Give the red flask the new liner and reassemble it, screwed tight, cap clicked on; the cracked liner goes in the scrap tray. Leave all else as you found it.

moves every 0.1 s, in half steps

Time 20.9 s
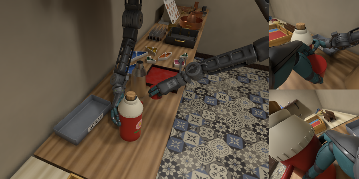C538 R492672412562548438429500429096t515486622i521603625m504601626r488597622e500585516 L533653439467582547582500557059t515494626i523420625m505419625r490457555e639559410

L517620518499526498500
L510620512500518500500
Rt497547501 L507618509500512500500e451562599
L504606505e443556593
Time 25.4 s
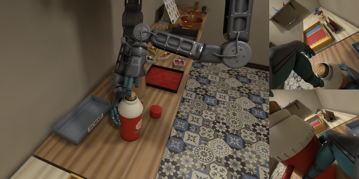C538 R492672412562548438429500430096t515486622i521603625m504601626r488597622e500585515 L500621409500600500525500597081t515501625i523405625m506405625r490460566e594579408

L500500500
L500502500t500496500i500505500m500505500
L499510498
L501518498i500505500m500505500
L501522498t500497500i500505500m500505500
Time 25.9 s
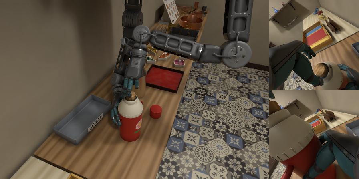C538 R492672412562548438429500429096t515486622i521603625m504601626r488597622e500585515 L500623408500600500525500597072t515497625i523410625m506410625r490460566e595579408

L502522499t500497500i500505500m500505500
L500522500t500497500i500505500m500505500
L500520500t500497500i500505500m500505500
L499518498t500497500i500505500m500505500
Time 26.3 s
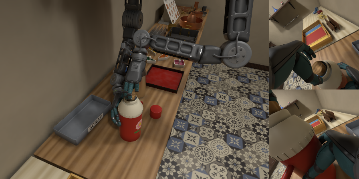C538 R492672412562548438429500430096t515486622i521603625m504601626r488597622e500585515 L501628408500600500525500597063t515494625i523417625m506416625r490460566e595579409

L499518498t500497500i500505500m500505500e497498497
L500518500t500497500i500505500m500505500
L500516500t500496500i500505500m500505500
Li500505500m500505500
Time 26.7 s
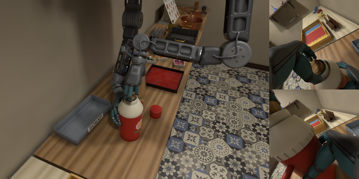C538 R492672412562548438429500430096t515486622i521604625m504601626r488597622e500585515 L501631408500600500525500597053t515490625i523423625m506422625r490460566e595579409

Rt497546501i500471504m501477499r500491501 L500502500t500496500i500505500m500505500
Lt500496500i500505500m500505500
Lt500495500i500505500m500505500
Lt500495500i500505500m500505500
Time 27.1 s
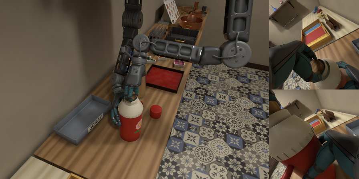C538 R492672412562548438429500430096t515486622i521603625m505601626r488597622e500585515 L500632408500600500525500597042t515486625i523429625m506429625r490460566e595579409

Lt500495500i500501500m500505500
Lt500494500i500499500m500505500
Lt500494499i500504499m500502499
Lt501483497i499510498m500507497r500500498
Lt502477494i499513497m499511495r500500497
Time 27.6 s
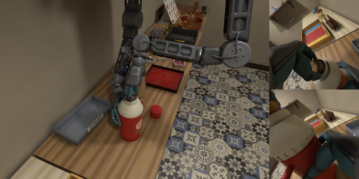C538 R492672412562548438429500430096t515486622i521603625m505601626r488597622e500585515 L501632408500600500525500597035t515481625i524431625m506432625r490460565e595579409

Li499511497r500500497
Lt502476494i499513497m500512496r500500497
L500500500m500512496r500500497
Lt502476494i498514497r500500497
L500494500t502475494m499512496r500500497
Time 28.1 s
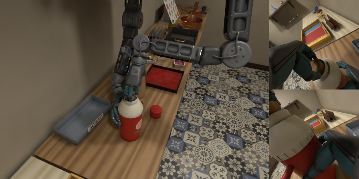C538 R492672412562548438429500430096t515486622i521603625m505601626r488597622e500585515 L501632408500600500525500597033t515480624i524432626m506433625r490460560e595579409

L500486500r500499497
L500480500t502473493i498514496m500513496
L498476501t503470491i498516495m500514494r500499498
L498466499t503468490i498517495m500515494r500499499
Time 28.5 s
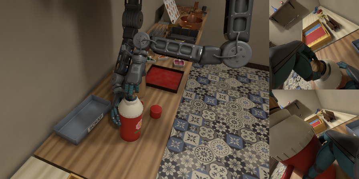C538 R492672412562548438429500430096t515486622i521603625m505601626r488597622e500585515 L501629408500600500525500597033t515480624i524432626m506433625r490459557e595579408

L498458499r500499499
L499464498r500499499
L502484501r500499499
hold
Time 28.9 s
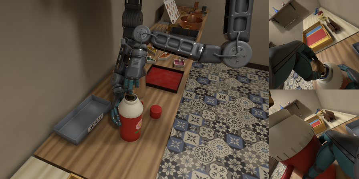C538 R492672412562548438429500430096t515486622i521603625m505601626r488597622e500585515 L500622408499600500525500597033t515480624i525432626m506433625r490457556e595579408

hold
L506498500499516498500
L514492498499534498500t503471492i497516495m499514494
L521490494500554500500t503473492i497515495m499513494e555460443
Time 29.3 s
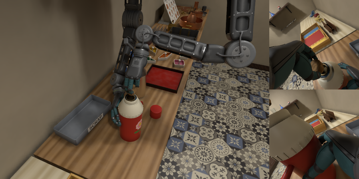C538 R492672412562548438429500430096t515486622i521603625m505601626r488597622e500585515 L502622408500600500536500593033t515480624i525432626m506433625r490457556e598577405

L526492495502566499500t503474493m500512495e568444429
L531496491500576500500i498514496e571430426
L531500493500578500500t502474493m500511496e568422431
L531502493500580500500i498513496e559418436
